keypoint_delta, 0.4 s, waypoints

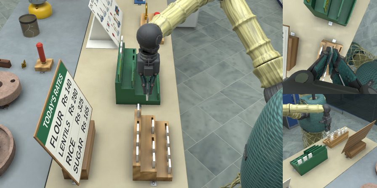R 39 796 891, 1 100 -1, 100 -1 0, 6. Camera 1027, 1 68 73, 100 -2 0

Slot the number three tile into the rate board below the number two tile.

R471485648506501503495501503
